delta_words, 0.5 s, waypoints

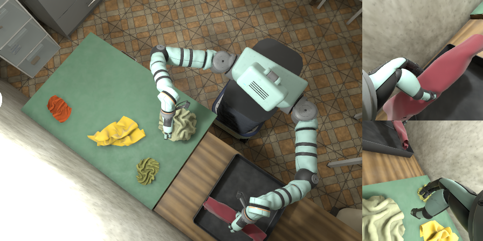R -63 1082 227, 0 100 0, -17 0 -98, 40, tips 13 13 104, 18 66 105, 4 66 105. L 218 1125 -170, 0 100 -1, 57 1 82, 40, tips 13 -4 104, 18 -56 106, 4 -57 106. Base. Camera 1245, -1 97 25, 100 1 0

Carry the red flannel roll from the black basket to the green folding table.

R right 0 tipaway 0 open 1t500500500i500500500m500500500 L left 13 up 10 away 64 tipaway 1 close 15t501482499i500510497m500507498 B500500500
